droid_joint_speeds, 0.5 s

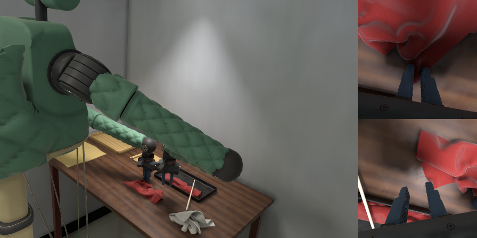R joints 51 47 -90 111 54 -74 38, 581 -183 82, 0 0 -100, -51 86 1, 28. L joints 43 26 -83 96 46 -79 74, 604 -6 13, 0 -1 -100, -5 100 -1, 13. Torso joints 936. Base. Camera -443 -1088 957, 71 60 -35, 67 -74 9

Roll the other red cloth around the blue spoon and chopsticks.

[0.00, 0.00, 0.00, 0.00, 0.00, 0.00, 0.00, 0.74, 0.00, 0.01, 0.00, 0.01, -0.01, 0.00, 0.00, 0.97, 0.000, 0.000, 0.000, 0.000]
